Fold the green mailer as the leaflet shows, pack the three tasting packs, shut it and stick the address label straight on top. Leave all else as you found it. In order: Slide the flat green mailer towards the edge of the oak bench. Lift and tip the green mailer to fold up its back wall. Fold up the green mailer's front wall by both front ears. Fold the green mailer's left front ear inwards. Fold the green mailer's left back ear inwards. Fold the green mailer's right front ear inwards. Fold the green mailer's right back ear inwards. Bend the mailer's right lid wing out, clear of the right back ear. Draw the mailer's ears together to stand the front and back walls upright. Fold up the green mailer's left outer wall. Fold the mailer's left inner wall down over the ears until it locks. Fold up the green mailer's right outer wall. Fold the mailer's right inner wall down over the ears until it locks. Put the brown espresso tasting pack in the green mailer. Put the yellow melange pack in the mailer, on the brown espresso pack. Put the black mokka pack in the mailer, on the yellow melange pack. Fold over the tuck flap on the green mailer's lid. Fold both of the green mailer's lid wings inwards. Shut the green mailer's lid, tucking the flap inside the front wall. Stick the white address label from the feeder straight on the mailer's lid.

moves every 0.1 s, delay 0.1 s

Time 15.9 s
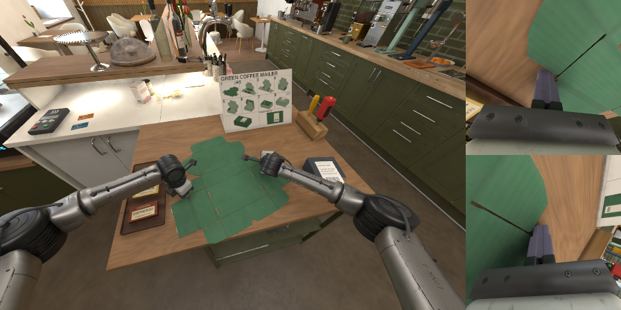C549 R541647370505570571505428570000e599604284 L451649326500600500580500440000e392591270 E496549

R516504470499509500500 L509502492500511500500
R515504470498508501500 L510502488500510500500
R514504469498508501500 L510502482500507499500
R513504469499508500500 L508502478
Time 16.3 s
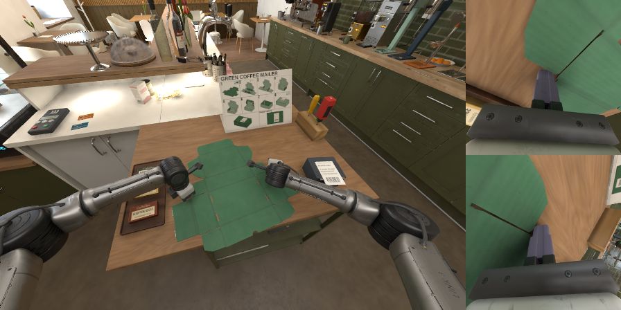C548 R548647358514570570514429569000e608604280 L454649322499600501569501428000e392591271 E496549

R512505469499507500500 L505502477
R511505468499505500500 L504502477e494498496
R510504468499503500500 L504502476
R508505467 L504502476
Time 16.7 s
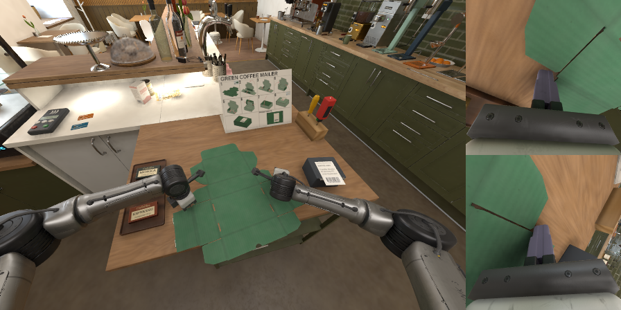C548 R552647345520569569519428567000e614606275 L457649314500600501568501427000e390591269 E496549

R507505467498501500500 L503502479
R506504468 L503502484
R503505474e509500492 L503502489
R501504482e505498496 L503502493
